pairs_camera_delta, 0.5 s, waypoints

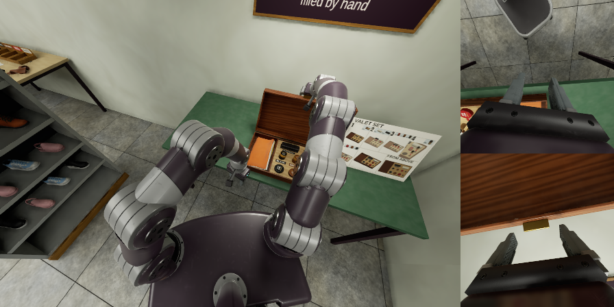R 428 -313 812, 27 -19 94, -93 -30 21, 86. L 36 128 760, 1 56 83, -80 -50 35, 49. Base. Head -8 55. Camera 1672, 0 -57 -82

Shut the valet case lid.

R: position x=+11 y=-5 z=+36 rotation rx=+0.1 ry=+0.0 rz=+0.0 | L: position x=+0 y=+0 z=+0 | base forward=+0 left=+0 turn_left=+0.0
